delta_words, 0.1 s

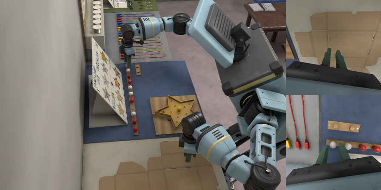R -75 1178 1601, -1 100 -1, 44 0 -90, 35. L 205 1110 849, 1 100 0, -13 0 -99, 16. Base. Camera 1222, 1 67 74, 100 -1 0

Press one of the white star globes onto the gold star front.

R down 14 tipaway 0 L right 0
